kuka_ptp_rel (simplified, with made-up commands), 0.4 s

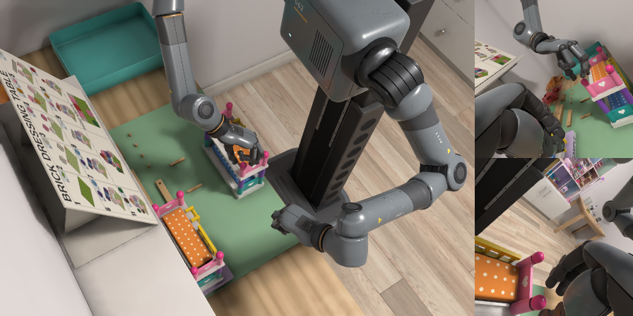R joints 97 35 -120 100 -15 39 45, 351 92 228, 6 29 -96, -89 44 8, 28, tips 16 25 123, 25 69 125, 6 69 124, -13 40 66. L joints -26 39 26 128 100 -82 -61, 359 311 250, 13 -32 -94, -36 87 -34, 0, tips 17 -42 124, 24 -54 124, 6 -50 124, -13 -41 61. Torso joints 769. Base. Camera 763 646 1415, -29 -41 -86, -87 49 6

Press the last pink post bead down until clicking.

R: PTP_REL {A1 8.01, A2 -10.96, A3 -4.54, A4 -8.18, A5 2.23, A6 8.57, A7 12.45}
L: PTP_REL {A1 0.00, A2 0.00, A3 -0.04, A4 0.09, A5 -0.06, A6 0.04, A7 0.07}
